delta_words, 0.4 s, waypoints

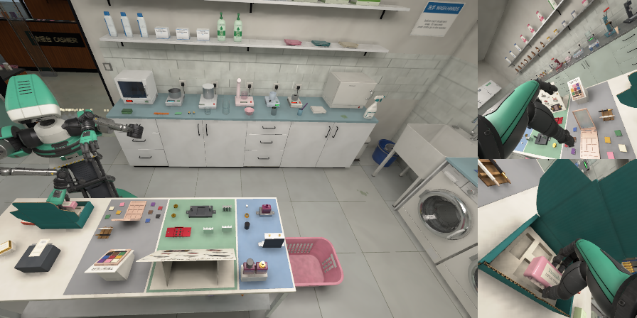R -1006 1083 665, -29 96 -2, 7 0 -100, 36, tips 17 -1 124, 23 50 123, 3 50 120, -10 40 66, -22 39 60. L -757 761 783, 17 91 -39, -36 42 83, 96, tips 15 12 123, 23 -106 124, 6 -106 125, -10 -40 66, -21 -39 60. Base. Camera 2032, 3 69 73, 100 -5 0

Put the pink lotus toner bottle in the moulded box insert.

R down 30 near 3 tipaway 0 close 15t498527499i497489495m503490494r500500499l500500500 L right 0t500500500i500500500m500500500r501500500l500500500 B500500500
